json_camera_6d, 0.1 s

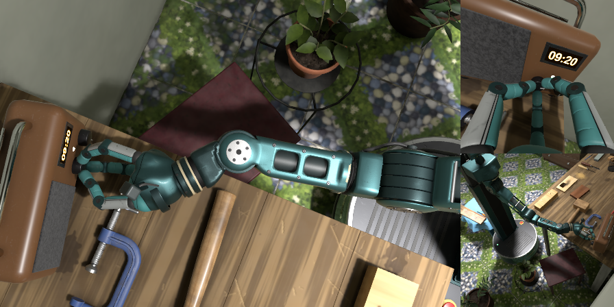R -228 24 764, -96 -16 24, 24 -90 37, 13, tips 0 -12 147, 15 9 151, -14 8 151. Camera 822, 2 -15 -99
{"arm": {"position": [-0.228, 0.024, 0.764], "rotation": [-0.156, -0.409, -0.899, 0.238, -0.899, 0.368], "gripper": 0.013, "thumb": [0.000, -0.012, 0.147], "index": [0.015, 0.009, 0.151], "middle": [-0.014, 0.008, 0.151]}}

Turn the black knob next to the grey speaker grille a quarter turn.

{"arm": {"position": [-0.231, 0.023, 0.766], "rotation": [-0.145, -0.434, -0.889, 0.252, -0.885, 0.391], "gripper": 0.000, "thumb": [0.000, -0.016, 0.149], "index": [0.010, 0.006, 0.148], "middle": [-0.011, 0.006, 0.148]}}
